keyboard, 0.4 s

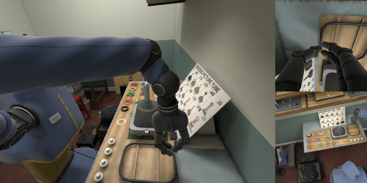R 94 417 317, 12 99 -1, -98 12 13, 0, tips 0 -8 177, 15 12 178, -15 12 178. Base. Camera 522, -4 48 88, 100 8 0

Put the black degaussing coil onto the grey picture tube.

> d6 f5 s1 j2 z21 thumb 0 -15 0 index 0 13 0 middle 0 13 0
